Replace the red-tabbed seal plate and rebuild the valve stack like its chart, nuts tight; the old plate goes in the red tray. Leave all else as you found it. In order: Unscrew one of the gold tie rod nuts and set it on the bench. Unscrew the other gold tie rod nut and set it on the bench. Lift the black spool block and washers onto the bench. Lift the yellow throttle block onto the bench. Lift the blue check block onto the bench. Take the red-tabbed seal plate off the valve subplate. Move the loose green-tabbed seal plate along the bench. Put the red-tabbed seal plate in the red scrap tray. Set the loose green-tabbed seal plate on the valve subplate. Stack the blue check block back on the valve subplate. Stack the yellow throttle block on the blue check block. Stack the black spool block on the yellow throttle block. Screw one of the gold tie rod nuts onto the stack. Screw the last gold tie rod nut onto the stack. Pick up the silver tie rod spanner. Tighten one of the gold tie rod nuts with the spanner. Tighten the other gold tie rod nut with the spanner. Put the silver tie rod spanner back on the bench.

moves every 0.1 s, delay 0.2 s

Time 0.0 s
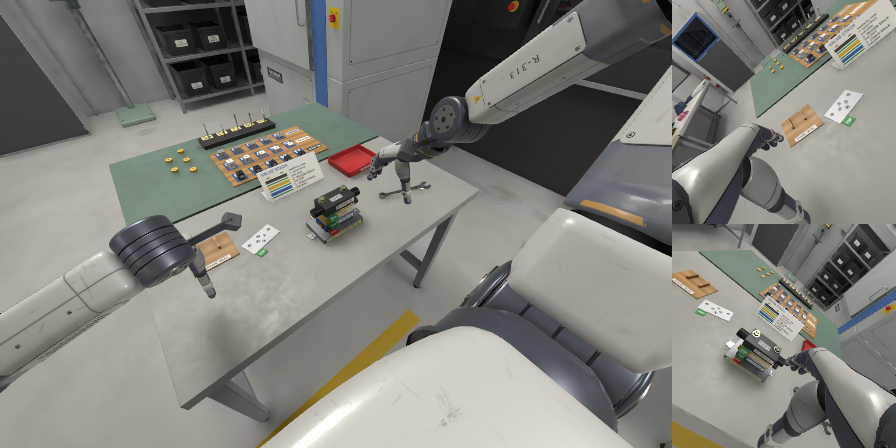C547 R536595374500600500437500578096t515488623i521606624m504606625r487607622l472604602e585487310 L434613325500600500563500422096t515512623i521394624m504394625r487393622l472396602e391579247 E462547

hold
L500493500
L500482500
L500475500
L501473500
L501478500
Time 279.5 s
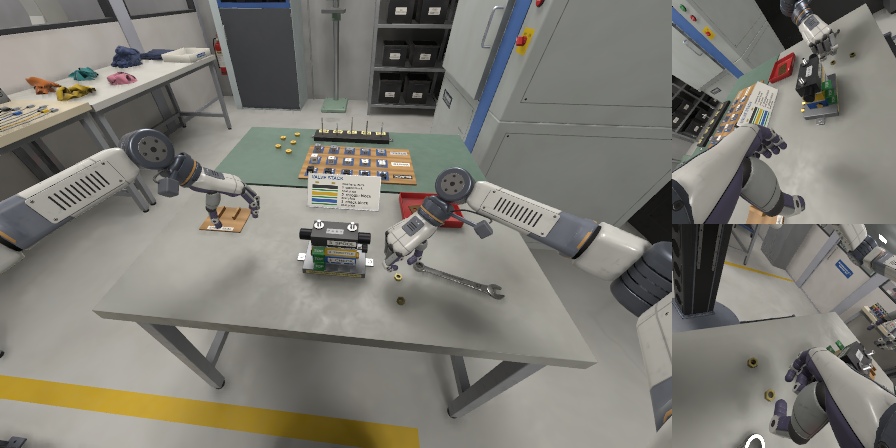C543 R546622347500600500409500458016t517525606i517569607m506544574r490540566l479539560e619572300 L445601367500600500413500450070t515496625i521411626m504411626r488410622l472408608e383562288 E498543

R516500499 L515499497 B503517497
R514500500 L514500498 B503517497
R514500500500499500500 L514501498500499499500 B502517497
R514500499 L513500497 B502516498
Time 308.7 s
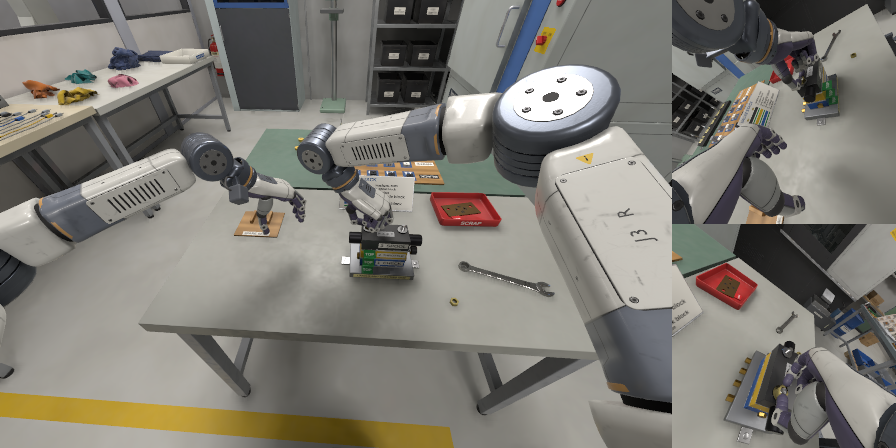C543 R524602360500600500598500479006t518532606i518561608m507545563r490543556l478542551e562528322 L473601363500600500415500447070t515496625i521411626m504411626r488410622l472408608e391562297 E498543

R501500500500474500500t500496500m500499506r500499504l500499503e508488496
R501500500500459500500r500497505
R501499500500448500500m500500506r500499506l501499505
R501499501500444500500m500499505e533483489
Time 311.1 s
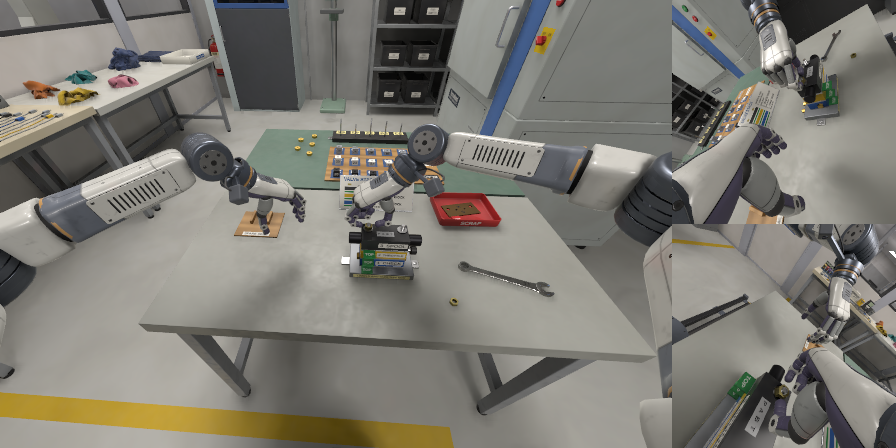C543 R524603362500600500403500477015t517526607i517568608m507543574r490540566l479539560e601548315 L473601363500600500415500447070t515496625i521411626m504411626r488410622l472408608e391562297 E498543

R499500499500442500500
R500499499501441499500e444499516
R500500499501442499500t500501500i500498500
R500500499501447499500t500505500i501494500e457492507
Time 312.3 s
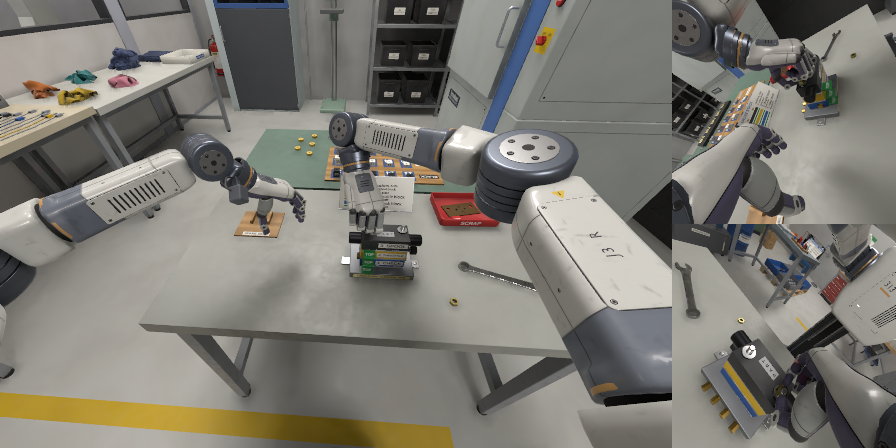C543 R523602361500600500529500404007t517530606i518561608m507543574r490540566l479539560e565545325 L473601363500600500415501447070t515496625i521411626m504411626r488410622l472408608e391562297 E498543

R500501502500542500500t501510496i502488494m500500497r500500497e524503498
R500501502500552500500t501511495i502487493m500500497r500500497l501501497
R501501502500556500500t501509496i502488494m500500497e547500491
R501502502500558500500t501507497i502489495m500500497r500500497
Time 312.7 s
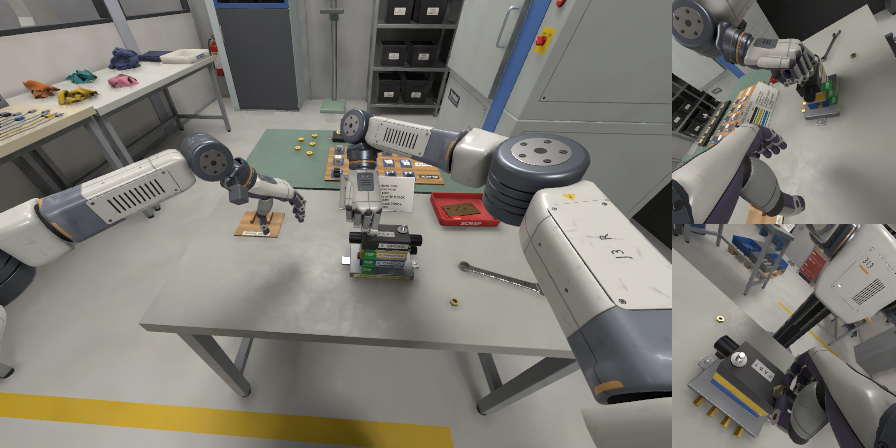C543 R523602361500600500486500401005t518532606i518560608m507543571r490540563l479539557e575546324 L473601363501600500415501447070t515496625i521411626m504411626r488410622l472408608e391562297 E498543

R501502501500558500500t500505497i501491495m500500497r500501497l500500498e556495481
R502502501500558500500t500504498i501492496m500500497l500500498e553488477
R502502500499559501500t500503498i501493497m500500497r500501497l500500498
R502502500500559501500t500502498i501494497l500501499e541478473
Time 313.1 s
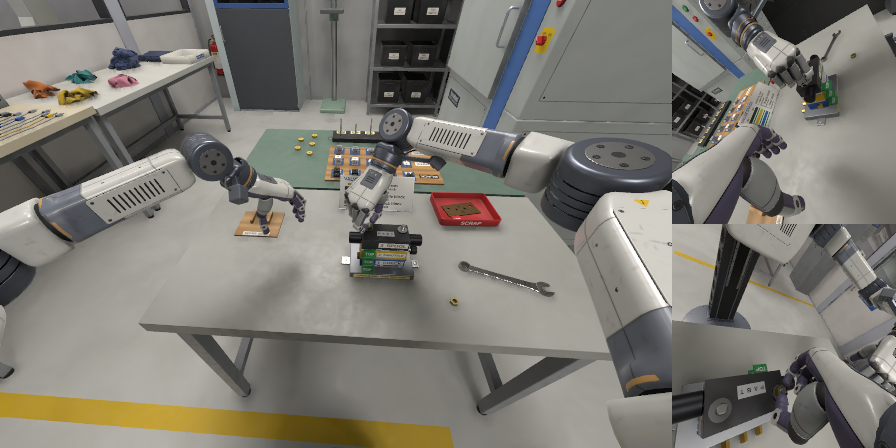C543 R523602362501600500417501444004t518532606i518560609m507544567r490540559l479540554e596543318 L473601363501600500415501447070t515496625i521411626m504411626r488410622l472408608e391562297 E498543

R502502500500554501500t500501499m500501499r500501499
R502502499500546500500i500495498m500501501
R501502499500540500500r500501501l500500501e499458486
R501502499500534500500i501495498m500500502r500500502
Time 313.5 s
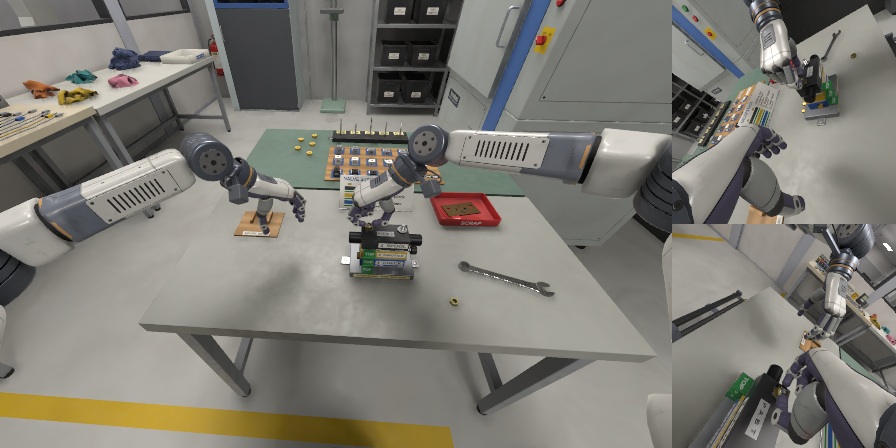C543 R524602362500600500402500520005t518532606i518560608m507544564r490541557l479541552e608533308 L473601363501600500415501447070t515496625i521411626m504411626r488410622l472408608e391562297 E498543

R501502499500527500500l500500502
R501502499500523500500e470454493
R501502499500521500500e464455493
R501502498500521499500e470467495
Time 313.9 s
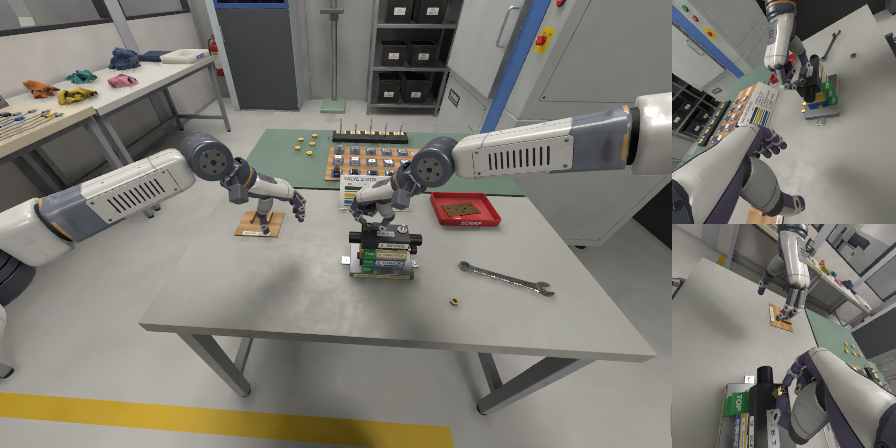C543 R524602362499600500421500561005t517532606i518560609m507544566r490542559l478541554e601514305 L473601363500600500415501447070t515496625i521411626m504411626r488410622l472408608e391562297 E498543

R501502498500522499500e483484498
R501502498499526499500e498502503
R501502498500531499500e509517508
R501502499501534500500e508524512
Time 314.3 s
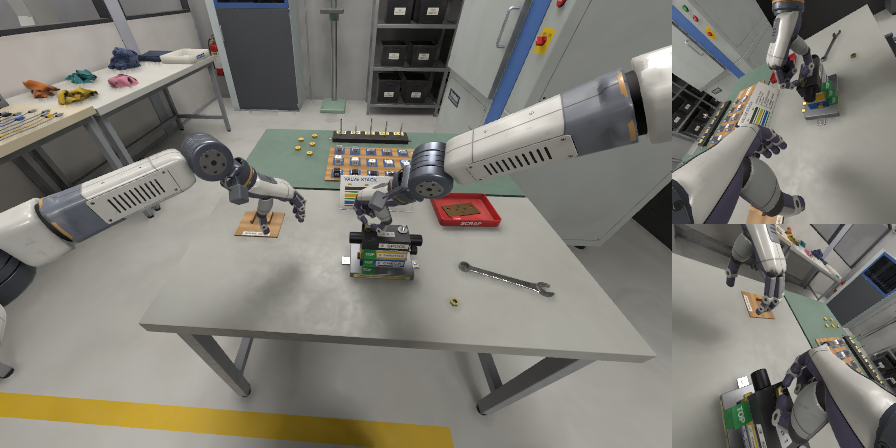C543 R524602362499600500444500583005t517532606i518560609m507544566r490542559l478541554e594506303 L473601363500600500415501447070t515496625i521411626m504411626r488410622l472408608e392562297 E498543

R501501499501540500500m500500501e493516514
R501501499500549499500e482520520
R500501498500555499500
R500502498500557499500
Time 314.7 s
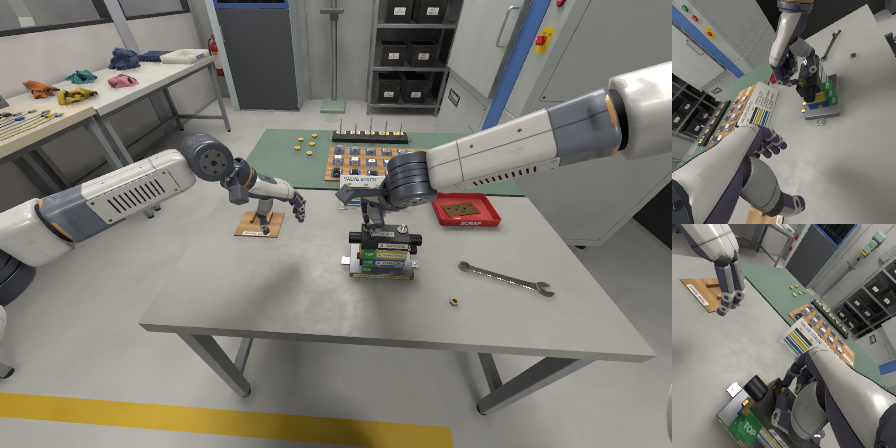C543 R524602361499600500487500599005t518532606i518560609m507544567r490542559l478541554e594512307 L473601363500600500415500447070t515496625i521411626m504411626r488410622l472408608e391562297 E498543

R500501498500558499500
R499501498499558499500t500500499r500500501
R499501499499558500500e464523517
R498501499500558500500i501496498m500500501l501499501
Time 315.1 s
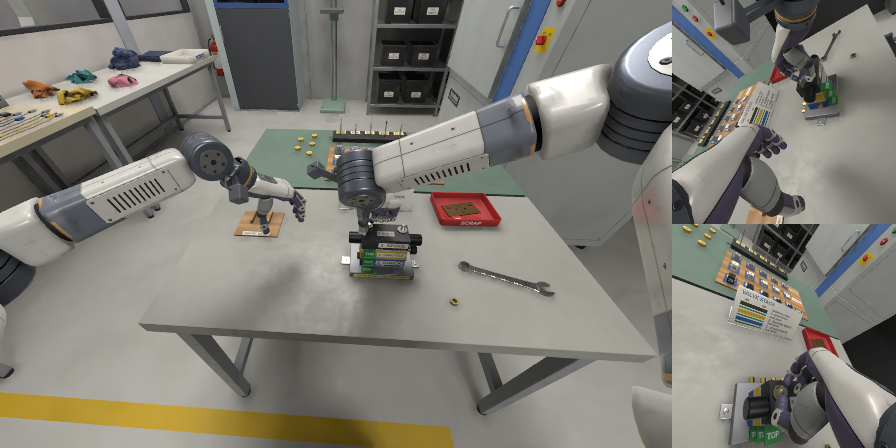C543 R525602361499600500571500571005t518532606i518560609m507544567r490542559l478541554e575519317 L473601363500600500415501447070t515496625i521411626m504411626r488410622l472408608e391562297 E498543

R498501499500554499500t500501499i501495498e470519510
R498501499499546499500t500503499m499500500r500500499l501500500
R498501499499531500500t500501500i500498499m500500499l500501499
R499501500499514500500t500499500i499500500r500500499
